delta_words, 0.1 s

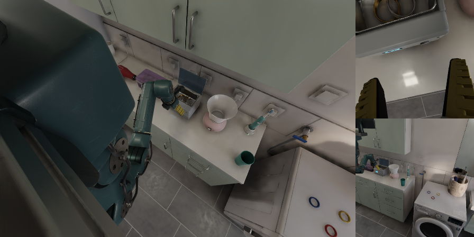R -23 631 421, 14 97 22, 82 1 -57, 92. Base. Camera 1642, 0 87 49, 100 0 0

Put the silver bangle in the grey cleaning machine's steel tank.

done
